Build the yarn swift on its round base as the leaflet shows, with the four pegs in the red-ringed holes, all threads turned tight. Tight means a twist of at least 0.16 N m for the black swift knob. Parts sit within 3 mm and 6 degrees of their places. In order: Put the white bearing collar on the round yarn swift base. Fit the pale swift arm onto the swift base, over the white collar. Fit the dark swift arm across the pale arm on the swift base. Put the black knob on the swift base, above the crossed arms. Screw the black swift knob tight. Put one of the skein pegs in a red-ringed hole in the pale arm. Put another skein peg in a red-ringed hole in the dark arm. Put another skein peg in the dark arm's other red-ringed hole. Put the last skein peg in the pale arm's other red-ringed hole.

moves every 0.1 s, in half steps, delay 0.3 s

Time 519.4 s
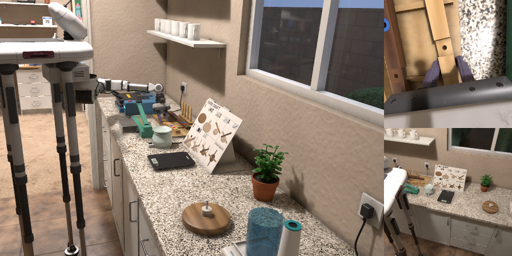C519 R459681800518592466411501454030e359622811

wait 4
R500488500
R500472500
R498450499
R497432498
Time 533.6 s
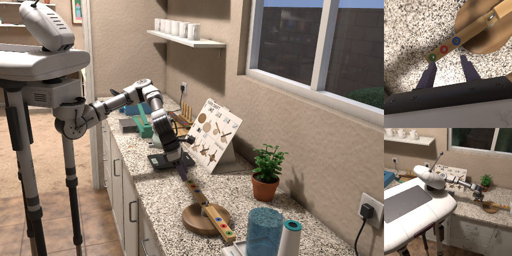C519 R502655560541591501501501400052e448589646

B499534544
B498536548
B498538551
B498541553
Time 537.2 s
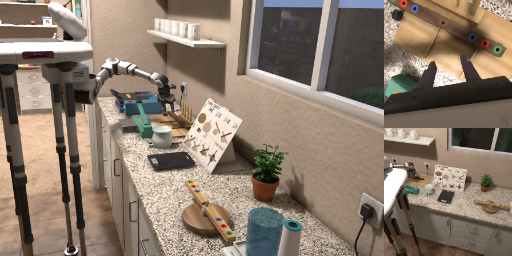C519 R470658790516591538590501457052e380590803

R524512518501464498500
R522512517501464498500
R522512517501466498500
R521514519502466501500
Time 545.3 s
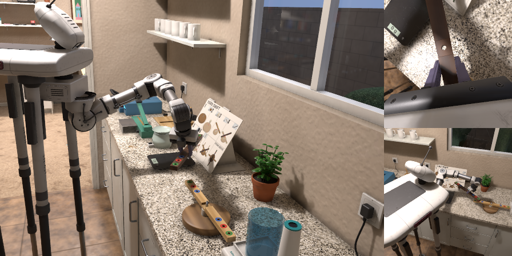C519 R499645578513590541595500469029e461583635

B500481475
B500485480
B500489486
B500494492
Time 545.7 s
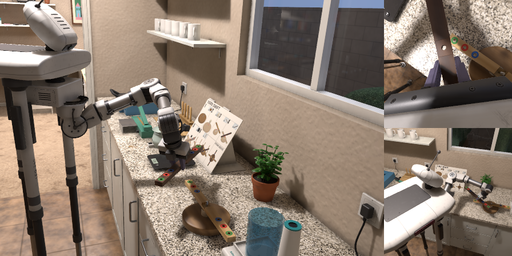C519 R492645549518590539591500459029e460583611

hold
hold
hold
hold
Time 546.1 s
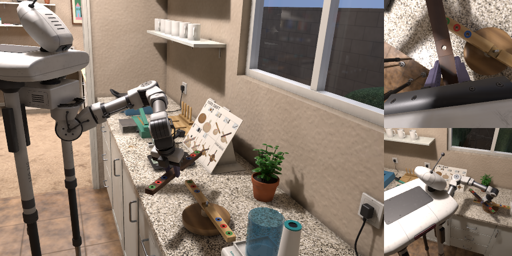C519 R489645539519590539590500456029e460583604

hold
hold
R507502496500506500500
R515506492500514500500
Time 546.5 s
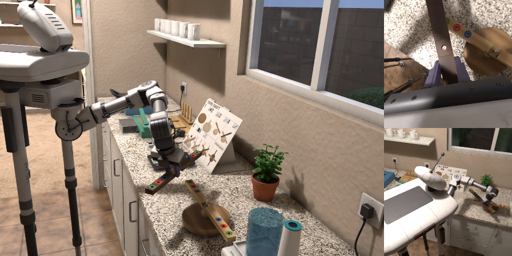C519 R489645539519590538590500456029e460584604

R524512488500522500500
R531516484500528500500
R535518483500532500500
R537518481500534498500
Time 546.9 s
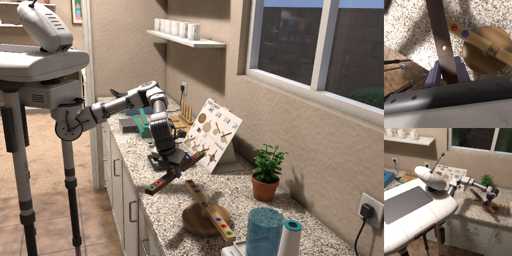C519 R492646538521590537587500450029e460585604

R537518481500536498500
R537518481500536500500
R537520481500534500500
R537520481500534500500
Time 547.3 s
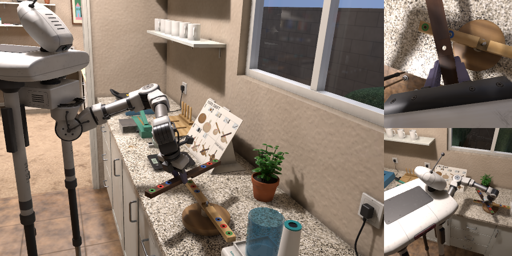C519 R499650534530590531572500430029e461587603

R535522482500534500500
R533524482500530498500
R525524486500524498500
R516520490500516500500
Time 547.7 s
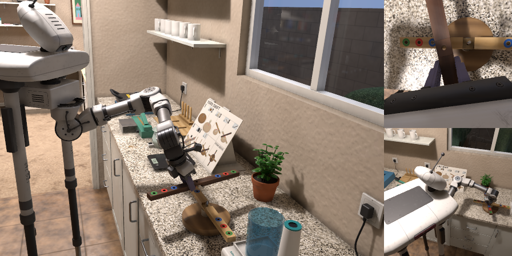C519 R507655530536591522551500414029e463591604

R507510496
hold
hold
hold
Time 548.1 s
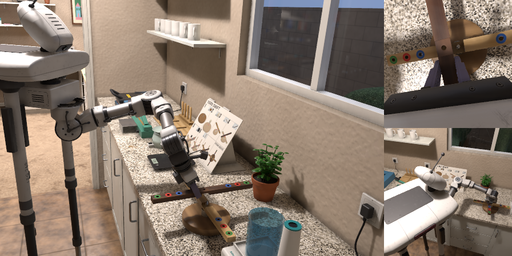C519 R512660527539591516536500407029e464594604

hold
hold
R500500502
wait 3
R503500487500502500500
R508502473
R510506471500502498500
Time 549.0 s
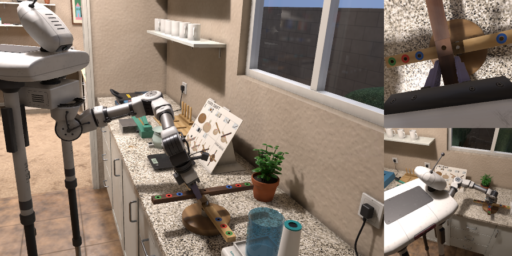C519 R512660528539591516537500407029e463594604

R507508478
R505512486
R504514493
R501514496
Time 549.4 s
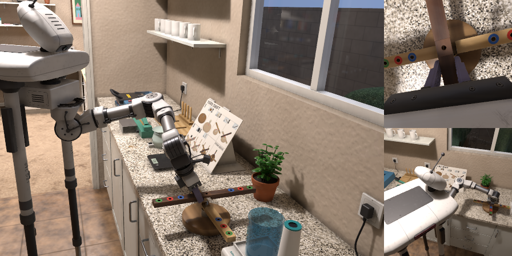C519 R514661522540590515535500406029e465595599

R500514498
R500516500
R500518500
R500512500
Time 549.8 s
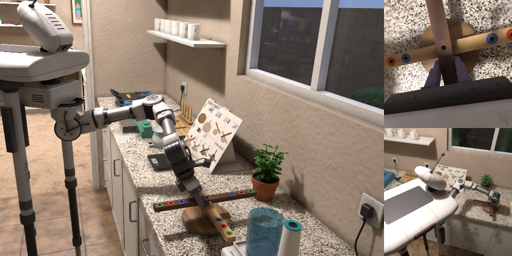C519 R514665521540590515535500406029e465597598

R500504500
hold
hold
R500500500
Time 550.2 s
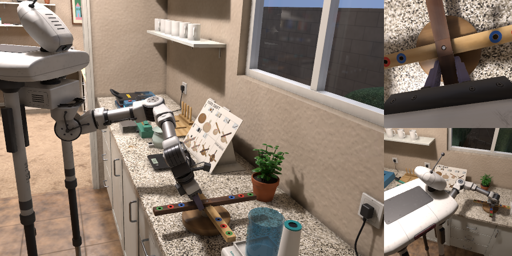C519 R514667521540590515535500406029e466599598

R500502500
R500508500
R500512500
R500510500
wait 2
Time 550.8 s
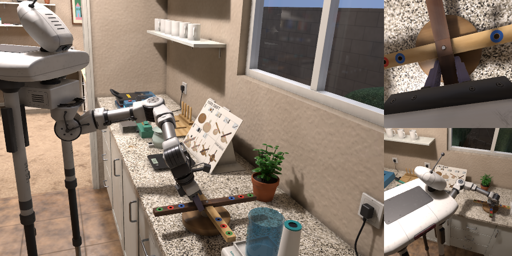C519 R514669521540590515535500406029e466599597

hold
R500504500
R500510500500500500523
R500510500
hold
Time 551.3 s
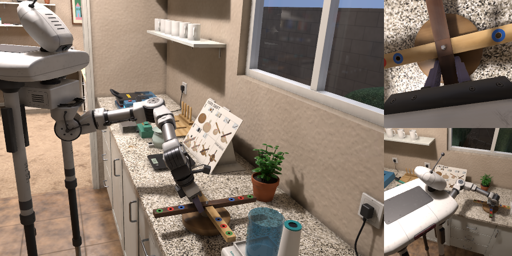C519 R514670521540590515535500406029e466600597

hold
hold
hold
hold
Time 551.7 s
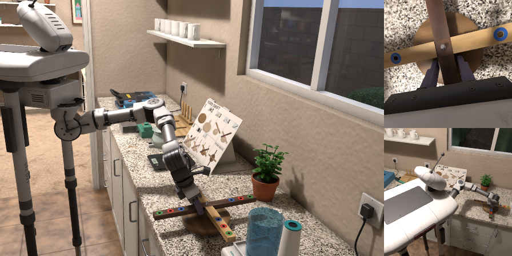C519 R514671521540590515535500406052e466600597

hold
R498484500
R495464503499498502500
R491440514497494503500
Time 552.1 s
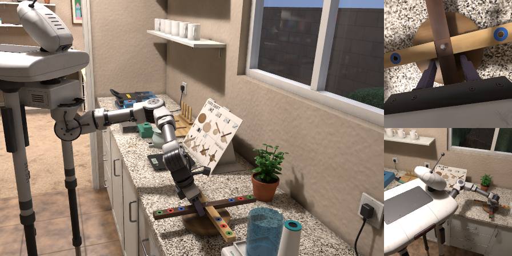C519 R514671521540590515535500406052e466600597

R491428531495492503500
R491432556491488506500
R492444578489486507500
R495462594489486507500
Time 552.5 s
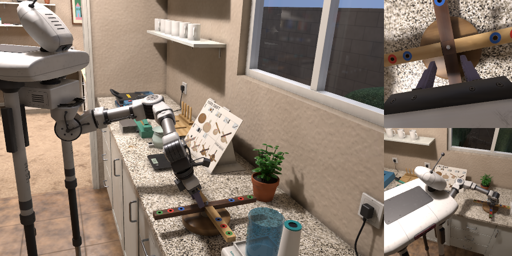C519 R513660524538591514539498408052e464595602

R495476600492488508500
R497482601492488508500
R498482603491486506500
R498484603491486506500
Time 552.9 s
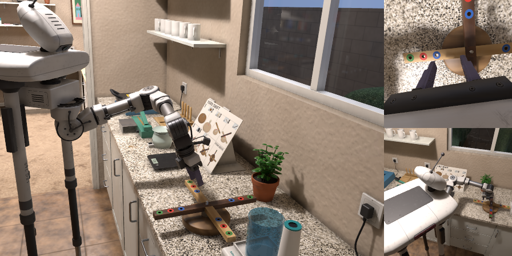C519 R511650544532594510548493412052e457591620

R497484601491486506500
R497484601491486506500
R497484601491488506500e450514565
R498486597491488506500
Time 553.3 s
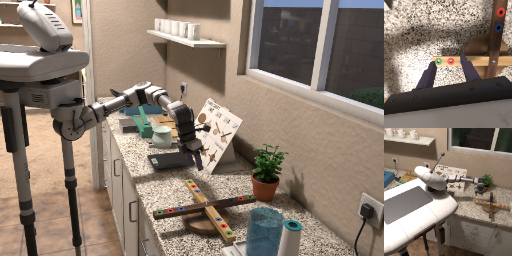C519 R511647566527596507557489418052e447591638

R498486589491488506500
R500488568495490505500
R500492543497494503500
R501498520
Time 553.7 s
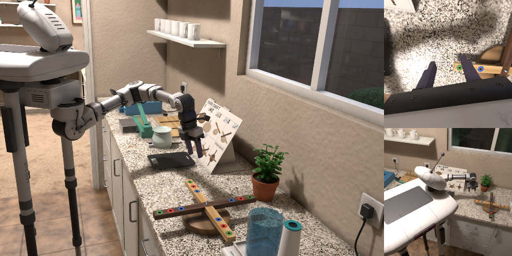C519 R510643587523597502565487425052e436593651

hold
hold
hold
hold
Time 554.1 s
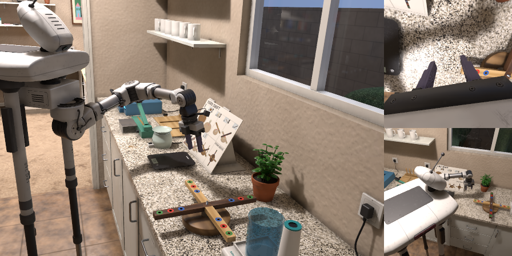C519 R510642593521598501567486427052e433594654

hold
B500502503
B500506508
B500511514
B500516520
B499520526
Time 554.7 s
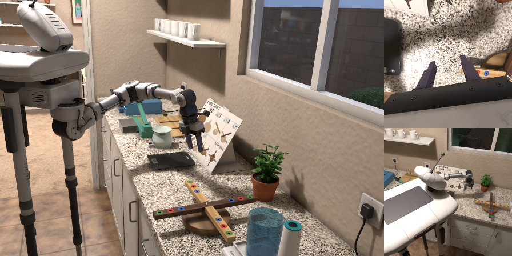C519 R511642596521598502568486428052e433594656

B499524531
B499527536
B499531541
B499534545
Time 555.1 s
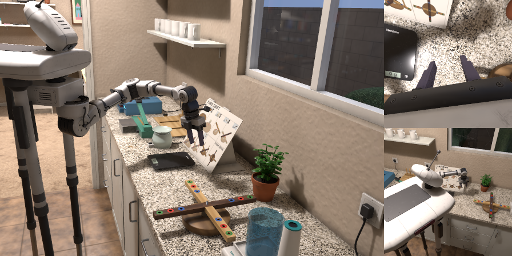C519 R512642618521598503573486433052e430594673

B498536548
B498538551
B498540553
B498542555
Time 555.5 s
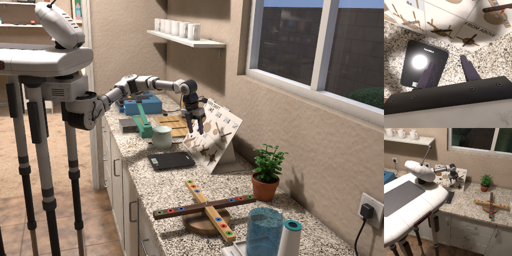C519 R511642658520598506581486443052e422594701

B497543557
B497544558
B498544558
B498543557
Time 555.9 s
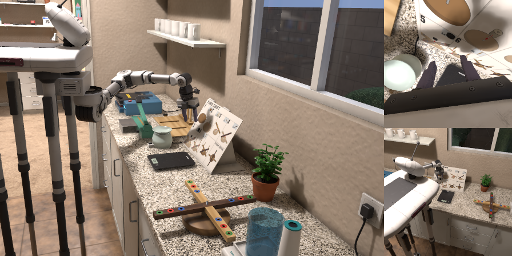C519 R501642707519598509589486457052e407594734

B498542556
B498541554
B498539552
B498536549
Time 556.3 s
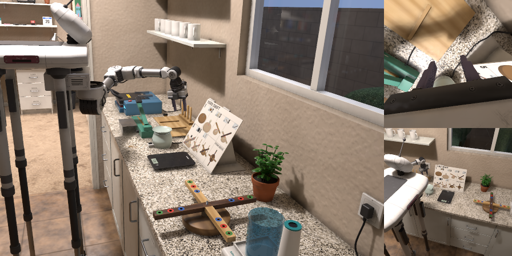C519 R483642756517598512596486474052e385594766

B498534545
B499531541
B499528536
B499524532
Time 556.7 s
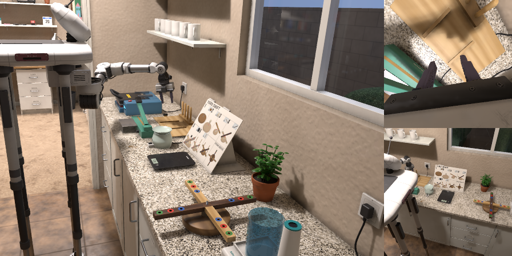C519 R461642794515598515598486488052e362594790

B499520527
B500516521
B500512515
B500507510
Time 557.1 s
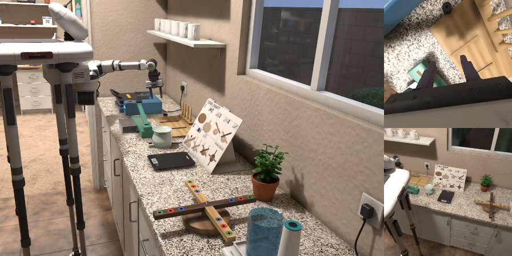C519 R442642818514598516599486498052e345594804

hold
hold
hold
hold
